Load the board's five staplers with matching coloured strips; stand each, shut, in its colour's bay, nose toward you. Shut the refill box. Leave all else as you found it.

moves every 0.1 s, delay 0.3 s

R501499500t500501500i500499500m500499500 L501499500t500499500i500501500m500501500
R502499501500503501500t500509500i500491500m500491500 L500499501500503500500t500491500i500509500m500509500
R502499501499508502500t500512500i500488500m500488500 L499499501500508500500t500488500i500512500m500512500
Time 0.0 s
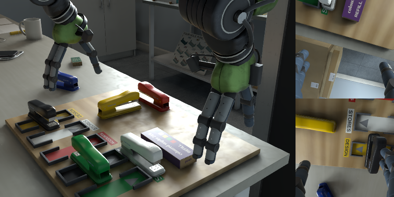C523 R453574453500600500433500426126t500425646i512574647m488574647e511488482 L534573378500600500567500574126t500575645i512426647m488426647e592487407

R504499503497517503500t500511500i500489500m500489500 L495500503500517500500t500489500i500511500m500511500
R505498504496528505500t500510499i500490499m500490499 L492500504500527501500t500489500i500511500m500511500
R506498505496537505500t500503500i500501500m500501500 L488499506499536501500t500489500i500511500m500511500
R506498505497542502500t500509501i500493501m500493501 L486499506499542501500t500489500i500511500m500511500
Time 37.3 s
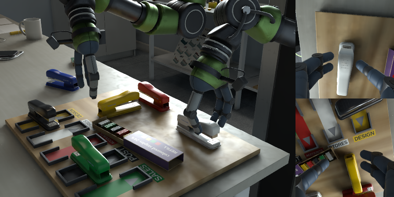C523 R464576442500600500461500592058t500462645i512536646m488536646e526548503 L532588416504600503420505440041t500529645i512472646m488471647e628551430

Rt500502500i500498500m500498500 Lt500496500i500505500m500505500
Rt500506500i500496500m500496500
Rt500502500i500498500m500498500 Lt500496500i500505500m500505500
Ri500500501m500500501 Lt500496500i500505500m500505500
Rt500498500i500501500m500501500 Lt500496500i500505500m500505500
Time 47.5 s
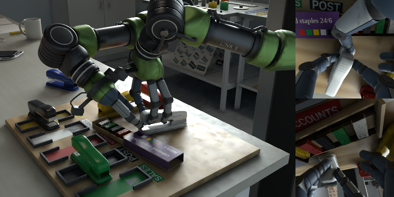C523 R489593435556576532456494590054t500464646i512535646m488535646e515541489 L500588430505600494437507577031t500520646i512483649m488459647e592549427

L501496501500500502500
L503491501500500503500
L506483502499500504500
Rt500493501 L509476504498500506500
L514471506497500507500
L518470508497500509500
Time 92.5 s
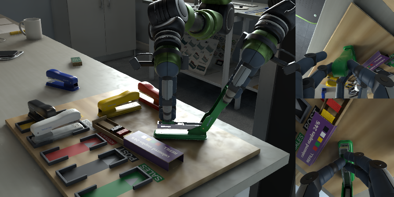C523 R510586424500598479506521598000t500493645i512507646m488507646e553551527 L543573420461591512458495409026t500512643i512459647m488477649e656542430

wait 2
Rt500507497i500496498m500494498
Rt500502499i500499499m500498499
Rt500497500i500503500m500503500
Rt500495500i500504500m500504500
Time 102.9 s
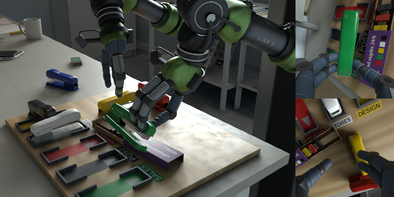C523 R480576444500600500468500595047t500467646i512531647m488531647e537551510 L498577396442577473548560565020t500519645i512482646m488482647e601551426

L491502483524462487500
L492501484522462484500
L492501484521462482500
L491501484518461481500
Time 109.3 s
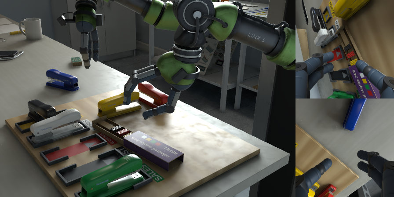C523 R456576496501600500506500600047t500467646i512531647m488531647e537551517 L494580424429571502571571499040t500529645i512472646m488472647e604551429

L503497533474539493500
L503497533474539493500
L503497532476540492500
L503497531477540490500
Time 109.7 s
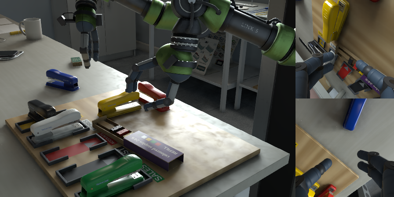C523 R456576496501600500506500600047t500467646i512531647m488531647e537551517 L495579436435575509561559448040t500529645i512472646m488472647e604551430

L503497530478540487500
L502497530480539484500
L502497529481539481500
L501497529483539479500
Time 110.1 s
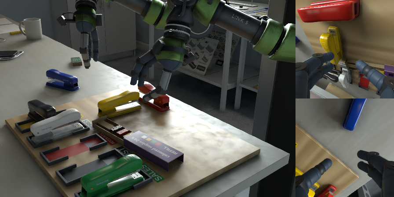C523 R456576496501600500506500600047t500467646i512531647m488531647e537551517 L496579446449585514533534412040t500529645i512472646m488472647e600551433

L501497529485539479500
L501497529487540480500
L502497529489542483500
L503498530491544486500
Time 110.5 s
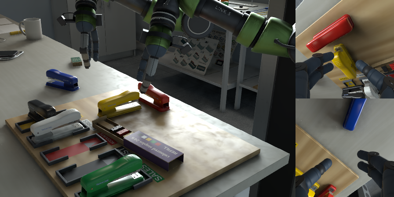C523 R455576496501600500506500600047t500467646i512531647m488531647e537551517 L497578456474596512495511401040t500529645i512472646m488472647e591549438

L503498530494544490500
L503498529497542494500
L503498523499534497500
L503498516500525499500
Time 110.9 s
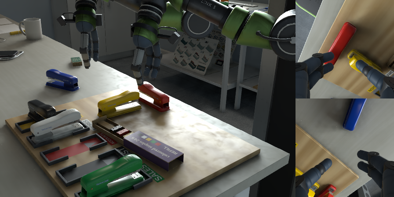C523 R455576496501600500506500600047t500467646i512531647m488531647e537551517 L498578466499600506450504413040t500529645i512472646m488472647e583546443

L502499509500514500500
hold
hold
hold
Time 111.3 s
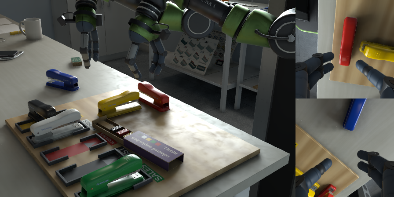C523 R456576496501600500506500600047t500467646i512531647m488531647e537551517 L498578473504600503423505436040t500529645i512472646m488472647e583545445

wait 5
L501504499
L501509498
L500518498
L500524498501499501500
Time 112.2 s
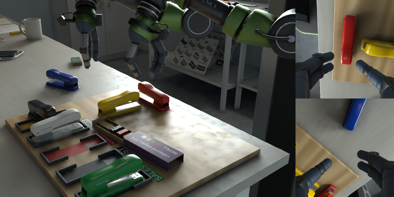C523 R456576496501600500506500600047t500467646i512531647m488531647e537551517 L498578474504600503420505440040t500529645i512472646m488472647e584545445

L501525499
L501520499
L501512499500500500500
hold
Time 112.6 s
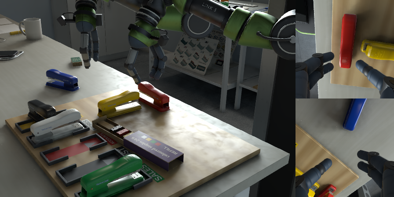C523 R456576496501600500506500600047t500467646i512531647m488531647e537551517 L498582474504600503420505440040t500529645i512472646m488472647e585546445

L501501500
hold
hold
Rt500496500i500504500m500504500 Lt500496500i500505500m500506500
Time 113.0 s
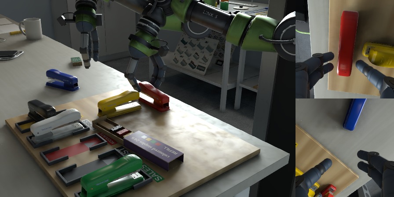C523 R456576496501600500506500600047t500467646i512531647m488531647e537551517 L498588473504600504421505440040t500529645i512472646m488472647e586546444

hold
Lt500495500i500505500m500506500
Rm500502500 Lt500496500i500505500m500506500
Lt500496500i500505500m500506500
Lt500496500i500505500m500506500
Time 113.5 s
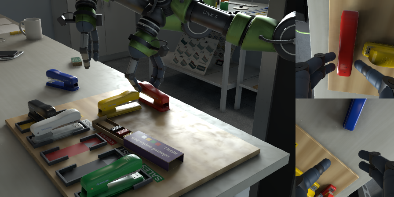C523 R456576496501600500506500600052t500465646i512534647m488533646e537551517 L498588473504600503420505440034t500527645i512475646m488475647e586546444

Lt500496500i500505500m500503499
Lt500501500i500505500m500500499
Lt500496499i500503499m500505498
Lt500487495i500509496m500512496
Lt500479491i500514494m500517494
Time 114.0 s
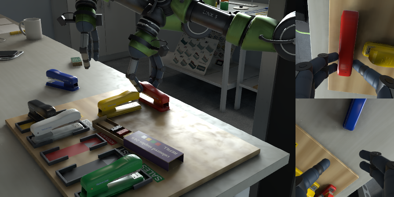C523 R456576496501600500506500600054t500464646i512535647m488535646e537551517 L498588473504600503420505440024t500522645i512481647m488481647e586546444

Lt500478491i500516494m500518494
R502495499
R503488498 Lt500480492i500516494
R508485488500500497500 L501496500m500518493
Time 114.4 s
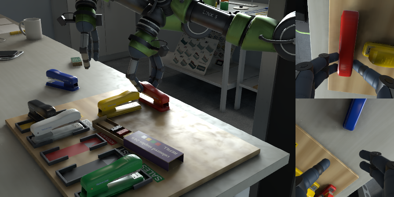C523 R455576496501600500506500600054t500464646i512535647m488535646e537551517 L498588473504600503420505440020t500520645i512483646m488483646e586546444

R516486473500501492500 L501490500
R526493457501501486500 L501479499
R533500446501501482500 L502467497500499500500
R538506440501501479500 L503457490500496500500
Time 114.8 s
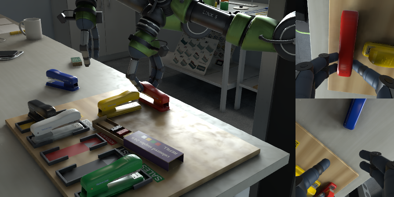C523 R456573495501600500506500600054t500464646i512535647m488535646e536551517 L498588473504600503421505440020t500520644i512482646m488483647e586546444

R539509437501501479500 L505453480499491500500
R540511436501501478500 L508460466499484500500
R540511436500501478500 L511474451499477499500
R540511436500501478500 L513491441500472499500
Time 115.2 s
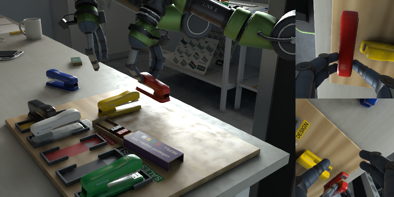C523 R464572482516599501507497600054t500464646i512535647m488535646e534551515 L498581473504600504421505439020t500520644i512482646m488483647e584546444

R540511436500502479500 L513504436499470499500
R538514439500502480500 L514515436499470499500
R535518444500502481500 L513522438499470499500
R528522457499501485500 L512527443499473499500
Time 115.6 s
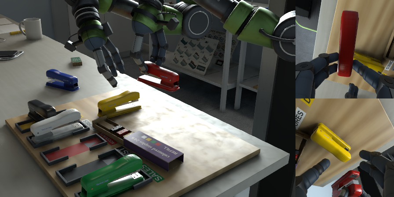C523 R479576458543590503507494600055t500464646i512535647m488535646e531550510 L501569459503600504437505422020t500520644i512482646m488483647e584546441

R518522473499501491500 L511528450499476499500
R509518488499501496500 L509526460499481499500
R504511496 L507520471499486499500
L505513482499491499500
